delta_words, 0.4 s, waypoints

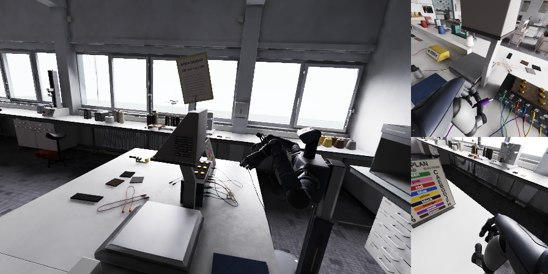R 508 539 1605, -42 88 -22, -29 10 95, 7, tips 18 31 106, 18 63 108, 7 43 74, -10 40 66, -21 38 59. L 254 409 964, -37 77 52, 73 -10 67, 1, tips 18 -34 106, 19 -56 107, 6 -45 62, -10 -43 56, -22 -42 51. Base. Camera 761, 2 25 97, 100 -7 0

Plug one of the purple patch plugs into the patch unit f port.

R right 0 close 1t500500500i500500500m500500500r500500500l500500500 L right 1 near 1 close 1t501492497i501509495m500500500r500500500l501501500 B500500423
